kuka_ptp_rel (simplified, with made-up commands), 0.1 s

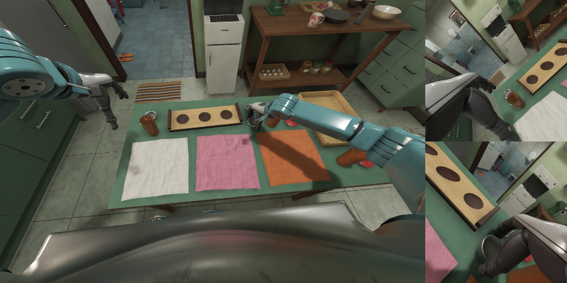R joints 54 48 -69 94 35 -51 46, 549 -249 803, -1 0 -100, 99 14 0, 75, tips 15 2 125, 21 92 126, 4 92 125. L joints 65 56 -46 133 53 -97 60, 451 235 1040, 0 0 -100, -100 0 0, 96, tips 15 12 123, 21 -106 124, 4 -106 125. Torso joints 307. Base. Camera 135 -7 1347, 51 -5 -86, -10 -100 0

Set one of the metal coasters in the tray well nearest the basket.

R: GRIP(73.6)
R: SET_thumb({thumb_x 0.0, thumb_y 1.6, thumb_z -0.1})
R: SET_index({index_x 0.0, index_y -2.4, index_z 0.0})
R: SET_middle({middle_x 0.0, middle_y -2.8, middle_z 0.0})
